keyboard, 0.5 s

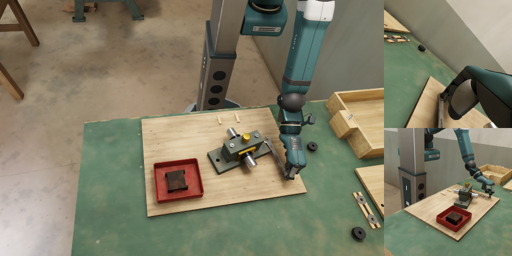R 354 693 314, 0 95 -31, 0 -31 -95, 0, tips 21 44 81, 17 48 125, 6 44 75. Base. Camera 725, 5 82 57, 100 -7 0

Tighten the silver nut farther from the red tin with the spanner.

> d1 w3
